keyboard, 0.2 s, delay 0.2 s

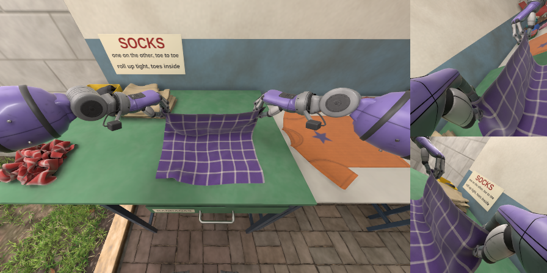R 191 324 397, -30 91 30, -64 -42 64, 0, tips 14 45 123, 22 51 126, 4 51 125, -13 47 122. L -148 323 395, 30 91 30, -64 42 -64, 0, tips 13 -50 120, 21 -55 125, 4 -55 124, -13 -50 121. Base. Head 0 48. Camera 1285, 0 74 67, 100 0 0

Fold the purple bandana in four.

R> a1 f4 s19 L> a1 f4 s18
